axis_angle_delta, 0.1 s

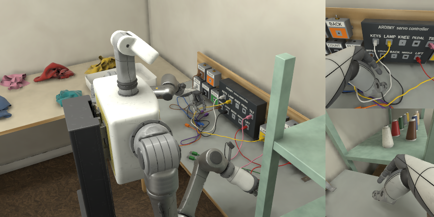R 502 -140 923, 68 18 -71, 26 -97 0, 12, tips 15 31 134, 17 71 135, 7 47 80, -11 43 71. L 526 451 933, 26 -51 -82, -89 -46 0, 12, tips 15 -31 134, 16 -71 135, 7 -47 80, -11 -43 71. Base. Camera -159 -1010 1916, 26 81 -52, 94 -33 -4

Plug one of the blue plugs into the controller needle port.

right position: 0.0 0.0 0.0; rotation: -0.53 0.52 -0.67 0.1; gripper: 1.2; thumb: 0.0 0.0 -0.1; index: 0.0 0.0 0.1; middle: 0.0 0.0 0.0; ring: 0.0 0.0 -0.1
left position: 0.3 4.4 -2.0; rotation: 0.02 0.06 -1.00 8.5; gripper: 1.2; thumb: 0.0 0.0 0.0; index: 0.0 0.0 0.0; middle: 0.0 0.0 0.0; ring: 0.0 0.0 0.0
base: 0.0 0.0 0.0
